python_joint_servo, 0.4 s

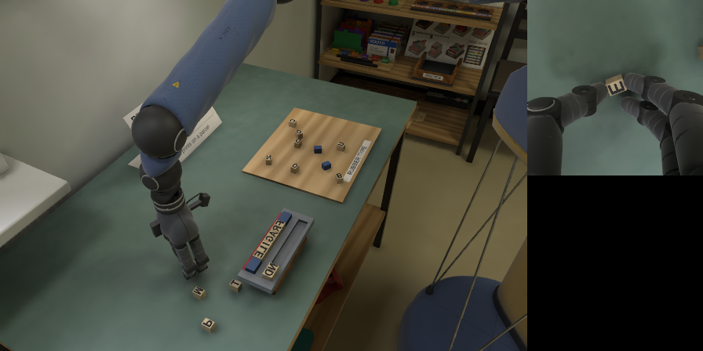R joints 94 12 -115 70 -68 13 30, 904 -14 29, -2 3 -100, -49 87 3, 16, tips 0 -20 177, 15 19 179, -15 18 178. Torso joints 666. Camera 783 595 797, -7 -75 -66, -99 14 -4
arm.servo_j([1.643, 0.205, -2.007, 1.218, -1.182, 0.234, 0.525])
arm.gripper.move(0.016)
arm.move_thumb(0.000, -0.020, 0.177)
arm.move_index(0.015, 0.019, 0.179)
arm.move_middle(-0.015, 0.018, 0.178)
torso.move(0.666)

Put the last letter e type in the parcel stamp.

arm.servo_j([1.644, 0.205, -2.007, 1.219, -1.183, 0.234, 0.525])
arm.gripper.move(0.000)
arm.move_thumb(0.000, -0.007, 0.172)
arm.move_index(0.015, 0.009, 0.174)
arm.move_middle(-0.015, 0.011, 0.175)
